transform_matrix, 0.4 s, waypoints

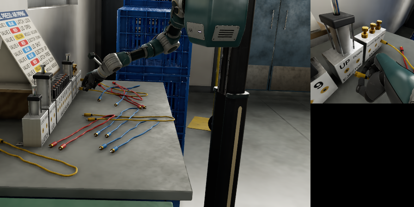R 438 -484 40, 55 3 -84, 6 -100 0, 2, tips 18 34 106, 18 58 108, 7 44 63, -10 42 56, -22 41 51. Base. Camera 758 1225 492, -37 -89 -28, -93 37 5
matrix: 0.835 0.056 0.548 0.438 0.046 -0.998 0.032 -0.484 0.549 -0.002 -0.836 0.040; gripper: 0.002; thumb: 0.018 0.034 0.106; index: 0.018 0.058 0.108; middle: 0.007 0.044 0.063; ring: -0.010 0.042 0.056; little: -0.022 0.041 0.051
base: 0.000 0.000 0.000

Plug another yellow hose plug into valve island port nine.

matrix: 0.838 0.114 0.534 0.430 0.092 -0.993 0.069 -0.465 0.538 -0.009 -0.843 0.044; gripper: 0.000; thumb: 0.018 0.043 0.102; index: 0.020 0.048 0.102; middle: 0.007 0.045 0.064; ring: -0.010 0.043 0.057; little: -0.021 0.041 0.051
